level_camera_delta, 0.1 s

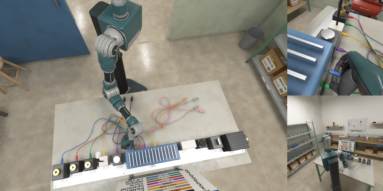R -86 1105 65, 23 90 -37, -97 19 -13, 1, tips 18 34 106, 18 57 108, 7 45 62, -10 43 56, -22 42 51. Base. Camera 1142, 1 92 39, 100 -1 0

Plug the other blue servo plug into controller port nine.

R501500499500500500499t502509496i502491495m500500500r500500500l500500500 B500500500
